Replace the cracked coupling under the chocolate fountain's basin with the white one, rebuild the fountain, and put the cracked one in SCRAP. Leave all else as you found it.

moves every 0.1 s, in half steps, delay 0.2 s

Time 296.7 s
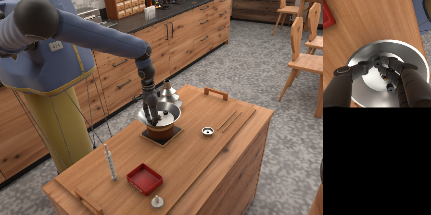C533 R473683500500600500454500589013t500480676i515516677m485513677e407536438

R496496501500444500500
R496496501500482500500
hold
hold
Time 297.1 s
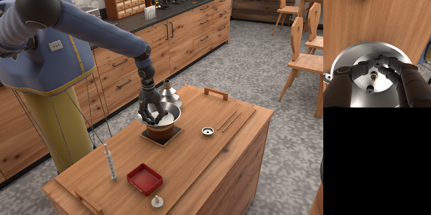C533 R473683500500600500411500546013t500479676i515516677m485513677e408530442

R496494501t500504498i500497499m500498499
R498494501500508500500t500499500i500499500m500499500
R498492501500542500500t500499500i500502500m500502500
R498490501500580500500t500498500i500503500m500503500e494522483
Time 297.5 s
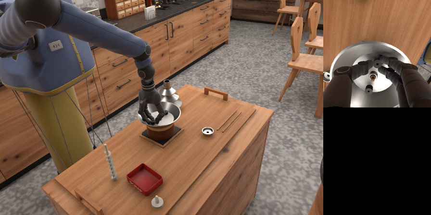C533 R473683500500600500411500546014t500479676i515516678m485514677e408530442

R498492501500596500500t500498500i500504500m500503500e497528484
R499492503500598500500t500498500m500501499e496532480
R499494503500598500500t500499500e496534480
R501496504500598500500t500501500i500502500m500504500
